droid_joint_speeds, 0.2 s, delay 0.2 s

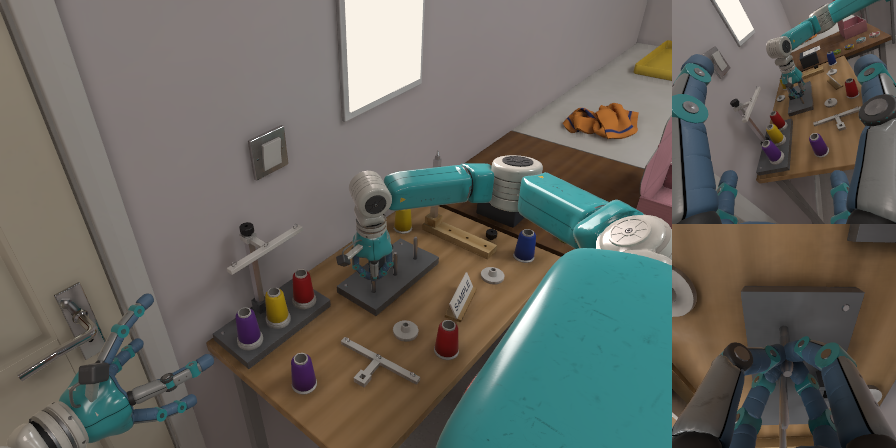R joints 68 52 -57 94 -103 97 -78, 507 -258 71, 3 -7 -100, 65 -76 7, 3, tips 0 -6 121, 8 0 122, 0 11 123, -8 0 123. L joints 41 40 13 96 -62 89 -110, 461 245 325, 5 -99 -11, -94 -9 33, 126, tips 0 73 123, 73 0 123, 0 -73 123, -73 0 123. Torso joints 385. Base. Camera 5 450 821, 53 -62 -58, -79 -61 -5

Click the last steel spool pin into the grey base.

[0.08, 0.03, 0.04, 0.03, 0.08, 0.09, 0.02, 0.81, 0.000, -0.060, 0.005, 0.060, 0.000, 0.000, 0.000, 0.053, -0.002, -0.062, 0.000, -0.002, 0.00, 0.00, 0.00, 0.00, 0.00, 0.00, 0.00, 0.00, 0.000, 0.000, 0.000, 0.000, 0.000, 0.000, 0.000, 0.000, 0.000, 0.000, 0.000, 0.000, 0.000, 0.000, 0.000, 0.00]
